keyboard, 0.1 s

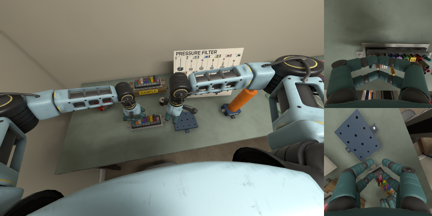R 57 487 249, 0 100 -1, -41 0 -91, 17, tips 19 -17 131, 19 16 131, -19 17 131, -19 -17 131. L -150 559 279, 0 100 -1, 98 0 17, 0, tips 19 6 109, 19 -7 109, -19 -7 108, -19 7 108. Base. Head -11 58. Camera 623, 0 85 53, 100 0 0

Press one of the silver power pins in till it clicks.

R> x1 L> a1 r3 w4 middle 0 1 0
